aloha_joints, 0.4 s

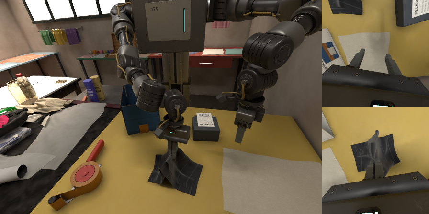R joints 56 -17 -43 38 -68 -72 -62, 590 70 909, 21 -4 -98, -16 -99 0, 3. L joints 90 40 -109 98 -71 -2 33, 515 309 971, -1 0 -100, -91 41 1, 60. Torso joints 863. Base. Camera 957 141 1366, -81 -22 -54, -20 98 -8
[1.563, 0.695, -1.908, 1.702, -1.237, -0.042, 0.575, 0.54, 0.969, -0.300, -0.745, 0.669, -1.186, -1.261, -1.079, 0.03, 0.863, 0.000, 0.000, 0.000]

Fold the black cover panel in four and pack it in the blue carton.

[1.562, 0.695, -1.908, 1.702, -1.236, -0.043, 0.575, 0.54, 1.096, -0.304, -1.049, 0.577, -1.270, -0.935, -0.849, 0.01, 0.864, 0.000, 0.000, 0.000]
